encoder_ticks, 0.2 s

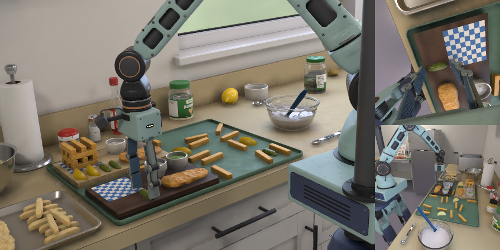R joints -46 33 5 104 -4 44 -42, 350 370 51, 1 -1 -100, 100 9 0, 64. Torso joints 410. Base. Camera -625 803 541, 82 -47 -32, -51 -86 -6
1528,2418,2101,3229,2000,2546,1565,64,410,0,0,2048

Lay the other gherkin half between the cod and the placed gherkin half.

1553,2373,2105,3257,2003,2563,1541,70,410,0,0,2048
